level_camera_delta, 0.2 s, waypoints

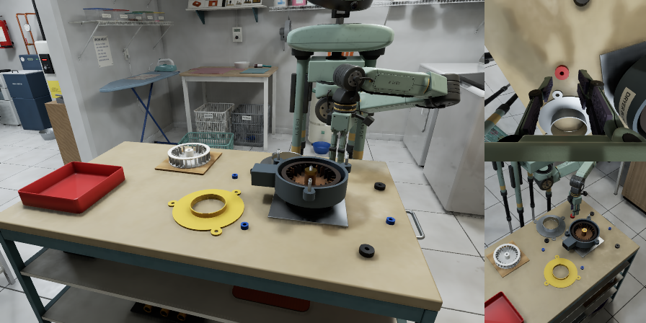R 300 383 849, 0 100 0, -52 0 -85, 45. Base. Camera 456, -1 42 91, 100 3 0

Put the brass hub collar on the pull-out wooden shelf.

R480457477500500500500 B500500500
